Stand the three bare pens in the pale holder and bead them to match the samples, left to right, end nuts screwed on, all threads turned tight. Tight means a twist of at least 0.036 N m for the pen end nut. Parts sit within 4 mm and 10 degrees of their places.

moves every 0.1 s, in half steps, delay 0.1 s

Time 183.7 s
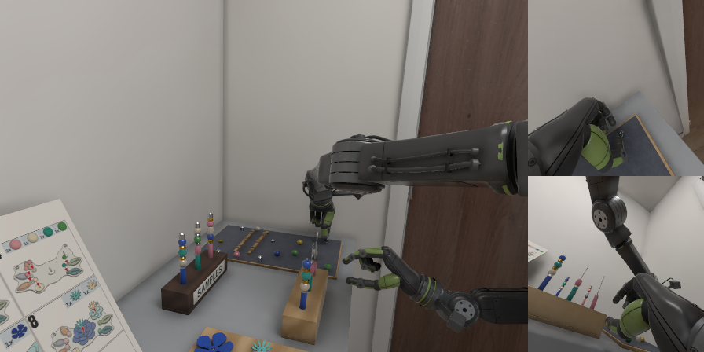C513 R549586410406526520479405523015t515526625i515568625m507543574r490540566l478539560e674587390 L548597479500600500471500404011t518472606i518435608m506457575r490460566l479461560e542526386

L500510497
L503504498
hold
hold
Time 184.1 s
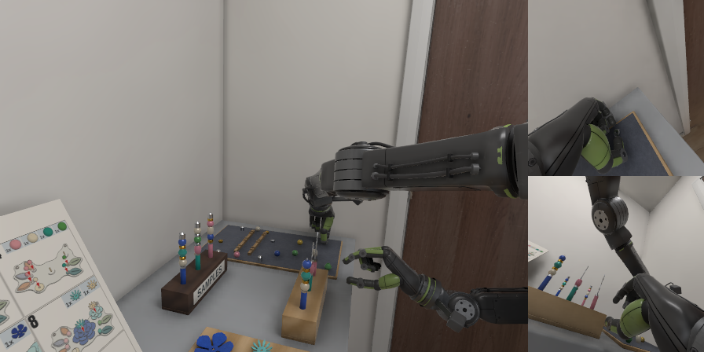C513 R549586410406526520479405523015t515526625i515568625m507543574r490540566l478539560e674587390 L547600480500600500471500404011t518472606i518435607m506457575r490460566l479461560e543528386

L502496496t499495500i500504501
L502494496
Lt500496500i501504500
L502496499t500498500i500505500
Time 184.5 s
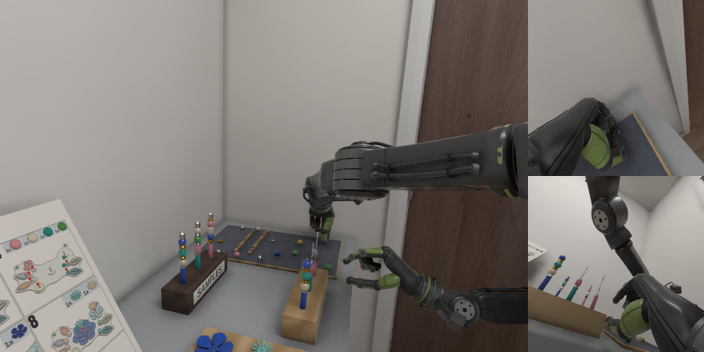C513 R549586410406526520479405523015t515526625i515568625m507543574r490540566l478539560e674587390 L548600479500600500471500404006t517468606i518438608m506457575r490460566l479461560e543528386

Li500505500
Lt500498500i500505500
Lt500497500i501505500
Lt500500499i500501499
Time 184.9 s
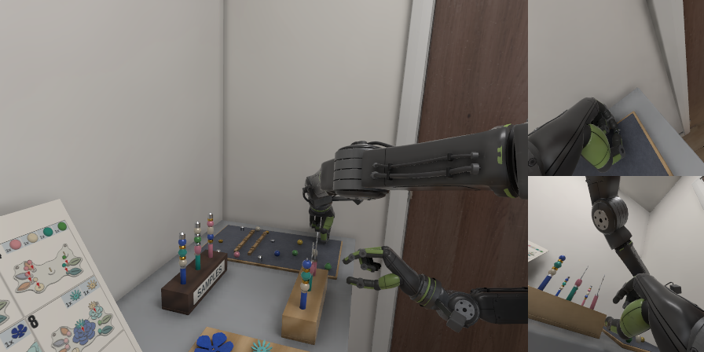C513 R549586410406526520479405523015t515526625i515568625m507543574r490540566l478539560e674587390 L547600479500600500471500404001t517466606i518443608m506457575r490460566l479461560e543527386

Lt501498498i501503497m500500498r500500497l500500498
Lm500500497l501500497
L503492498t501496499i501504499m500500497r500500497
L503484498t500497499m500500497r500500497l501499497
